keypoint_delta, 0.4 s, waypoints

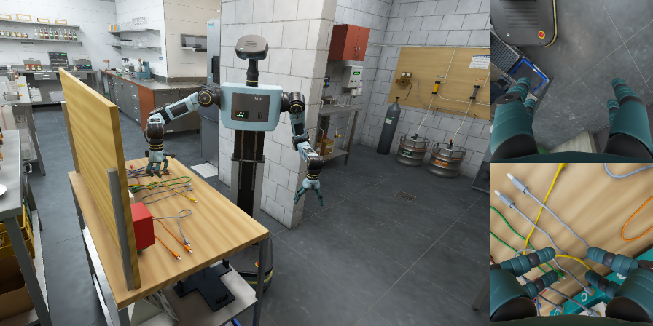R -376 563 1125, 0 100 0, -10 0 -99, 37, tips 19 -27 111, 19 26 111, -19 26 111, -19 -27 111. L 372 705 1204, 0 100 0, 100 0 -7, 112, tips 19 66 131, 19 -66 131, -19 -66 131, -19 66 131. Base. Camera 1540, 2 39 92, 100 -5 0

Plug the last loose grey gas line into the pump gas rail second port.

R527511521534500485466500517t500500500i500501500m500500500r500500500 L500500500t500500500r500500500 B500500500
